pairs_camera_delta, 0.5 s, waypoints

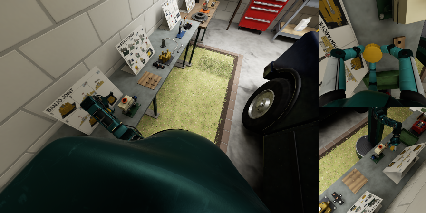R -371 35 756, -3 46 89, 36 84 -42, 44, tips 0 -31 152, 26 15 152, -26 15 152. Base. Camera 801, 0 -49 -87

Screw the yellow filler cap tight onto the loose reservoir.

position x=+83 y=-68 z=-81 rotation rx=+9.1 ry=-3.8 rz=+11.7 grip=-15 thumb thumb_x=+0 thumb_y=+13 thumb_z=-4 index index_x=-15 index_y=-8 index_z=-6 middle middle_x=+16 middle_y=-9 middle_z=-7 | base forward=+0 left=+0 turn_left=+0.0
